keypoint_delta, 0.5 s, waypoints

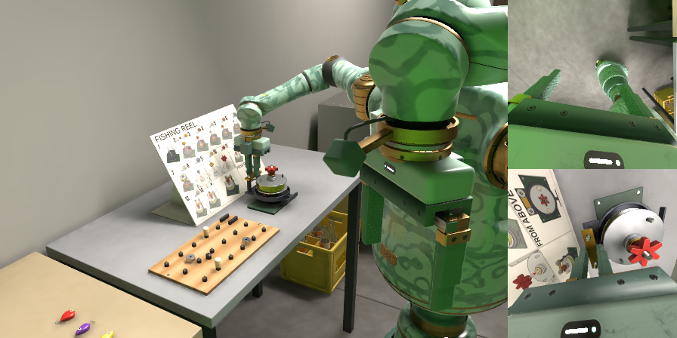R -25 576 1372, 0 100 0, 84 0 -55, 17. L 142 269 393, 0 100 0, -29 0 96, 110. Base. Camera 670, -1 38 92, 100 4 0

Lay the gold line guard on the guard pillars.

R500499500486500508511500492 L499501499 B500501500
